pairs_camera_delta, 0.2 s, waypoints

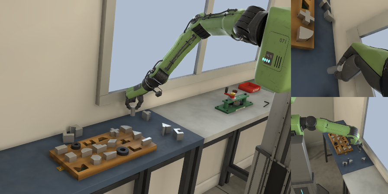R -60 49 1753, -9 71 70, -100 -4 -8, 8, tips 15 30 124, 16 61 125, 7 45 63, -10 43 55. Camera 786, 12 -92 -37

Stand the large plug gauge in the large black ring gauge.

position x=+4 y=+19 z=-93 rotation rx=+3.7 ry=-9.7 rz=-5.6 grip=-8 thumb thumb_x=+2 thumb_y=+19 thumb_z=-6 index index_x=+2 index_y=-16 index_z=-6 middle middle_x=+0 middle_y=+0 middle_z=+0 ring ring_x=+0 ring_y=-1 ring_z=+0
